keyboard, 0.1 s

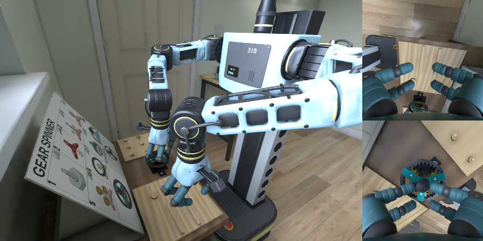R -58 403 486, 0 100 0, 31 0 95, 23, tips 19 -20 110, 19 20 109, -19 19 109, -19 -19 109. L 38 362 296, 7 100 5, -81 9 -58, 29, tips 19 23 109, 19 -22 109, -19 -22 109, -19 23 109. Base. Camera 449, 1 46 89, 100 -3 0

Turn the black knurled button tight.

-
